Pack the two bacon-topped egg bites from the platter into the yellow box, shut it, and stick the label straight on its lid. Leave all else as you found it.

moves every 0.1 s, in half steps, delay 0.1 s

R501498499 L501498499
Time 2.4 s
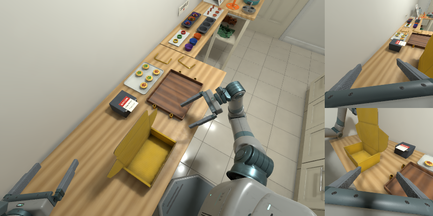C559 R537672342419552474477512596128e631712362 L410648276494553585599493511128e429680171

R501494499 L501494499
R501486499e499488501 L501486499e500488503
R501472499e500474500 L501472499e500474500
R501456499e500458500 L501456499e500458500
R501442499e499442504 L501440496e499446501
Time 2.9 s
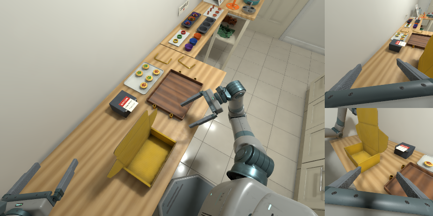C559 R537670342419552474477513596128e631710362 L410646276495553585599493511128e429679171

R503434497e499436507 L501434496e499440504
R501432499e499434507 L500432497e498438506
R501436499e499438504 L501436499e499440504
R501438499e499440501 L501440499e500442503
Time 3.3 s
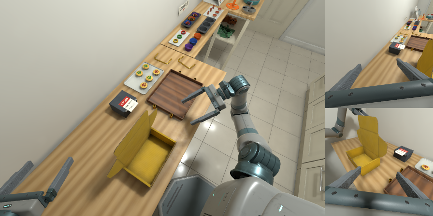C559 R537661342419552474477512596128e631701363 L410637276494553585599493511128e429670171

R500440497e499442499 L501442499e500444500
R501438496e500440500 L503438497e501440501
R501438496e500440500 L503438497e500440500
R501440499e499442499 L503440497e501442501
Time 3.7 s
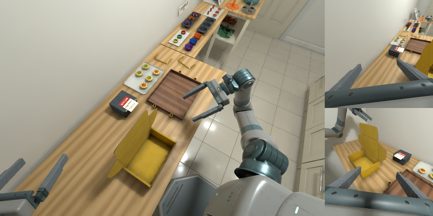C559 R537651342419552474477512596128e631691363 L410627276494553585599493511128e429660171

R501440499e499442499 L501440499e501442501
R501438499e499442499 L501438499e500442503
R501438499e499440501 L501436499e500440503
R501440499e499442501 L501438499e500442503
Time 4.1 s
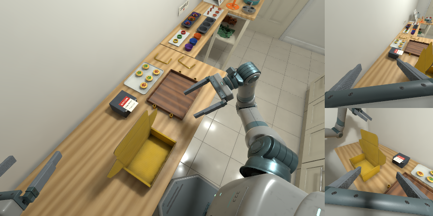C559 R537642342419552474477513596128e631682363 L410618276494553585599493511128e429651171

R501446499e499448499 L500446497e500446500
R501456499e498458490 L500456497e503456497
R503470497e498474490 L500472497e503470497
L503484497
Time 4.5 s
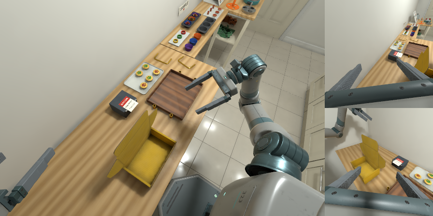C559 R537633342419552474477513596128e631673363 L410609276494553585599493511128e429642171

hold
hold
L501496499
B498498501
B492492505
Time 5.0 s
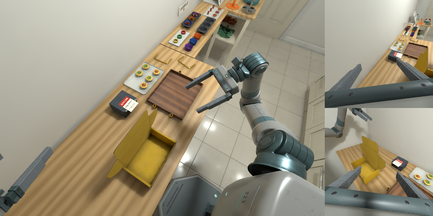C559 R537632342419552474477513596128e631671362 L410607276494553585599493511128e429640171

B485484510
B477475515
R510498501 B470467519
B464461522
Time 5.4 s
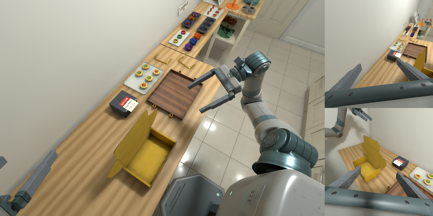C559 R541632342420552472474512596128e636671365 L416608273493553585599493513128e438640168

B460456525
B457453528
B455450530
B454449530
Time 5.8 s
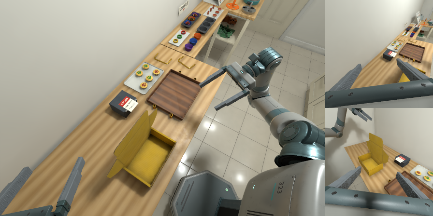C559 R557632346422552466467512594128e648671375 L437607267486553584598493520128e466640165

B454450529
B456453528
B460456526
B464461523
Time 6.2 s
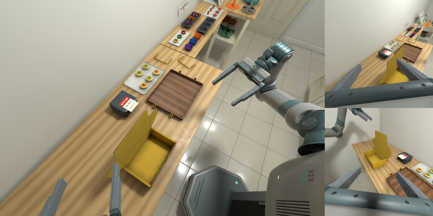C559 R574632351425552459459512590128e662671388 L461607263479553582596493529128e499640162

B470467520
B476474516
B483482511
B491491505
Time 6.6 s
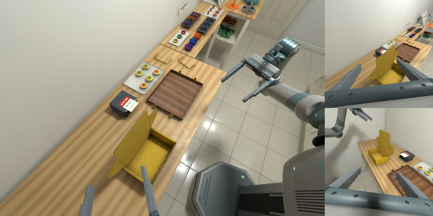C559 R585632355428552454454513588128e671671398 L478607260474553581594494535128e522640163

hold
hold
hold
hold
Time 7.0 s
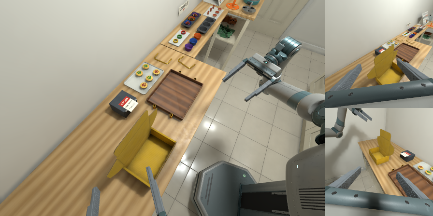C559 R586632356428552454453513587128e673671399 L480608260473553581593493535128e525640163

hold
hold
hold
hold
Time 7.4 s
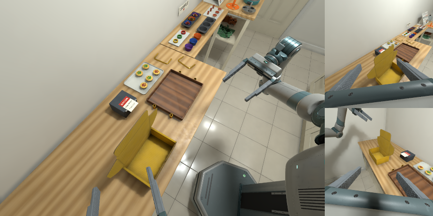C559 R587632356428552454453512587128e673671399 L481607260473553581593493535128e525640163

R488506505501502499460 L497506500493504502460
R470514516501504499460 L492516503486508504460
R438528533504506496460 L482534508474516509460
R409542548505508494466 L471552512460522512460
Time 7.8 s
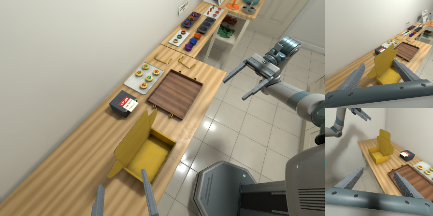C559 R585633357428553455454512588096e672671399 L480608260474555580594495534088e525639163

R383554560507510493500 L463564515450530514460
R370562569508512491500 L459572517444536515471
R363566573508514491500e432494507 L457576515443542513500
R361568575509516490500e419496503 L457576515443544513500e473432572
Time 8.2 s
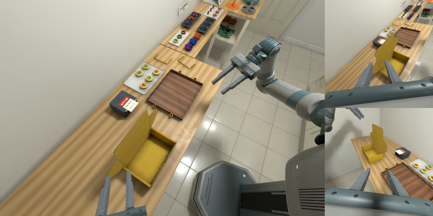C559 R569640365428556459458512590062e667670401 L474618263481571568598508519030e521632170

R360568574511516491500 L457576515443546511500e476420569
R358568572511516491500 L456576514444548506500e479406572
R358568572509514492500e430502494 L455574511446550503500e481408588
R360566574509516492500e397498486 L454572510448550502500e486410603
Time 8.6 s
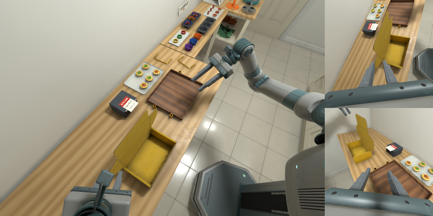C559 R546651377429562467465510593062e654669401 L467630266491588546598515490030e517620181

R359566575509516492500e391496481 L457566510450550499500e492424621
R359566575511516491500e381498475 L461560508454546497500
R358564572511516491500e382490473 L468546506464538495500
R358564572509516492500e382484470 L479532503473528497500
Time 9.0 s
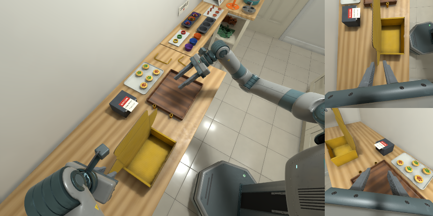C559 R524662389430567475473507596062e638669399 L460642268502598521592507461030e515607198

R360564571509516492500e380476466 L490518499
R360562571509516492500e377468464 L497506497493508502500
R365560568509514492500e377460461
R374556564509514492500e381454459
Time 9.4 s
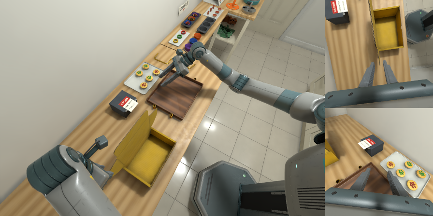C559 R501673400432572483480505598062e620665394 L457646269505599509586500449030e516603209

R398546552510512495500e400458462
R426532539508510497500
R457516521
R481506510
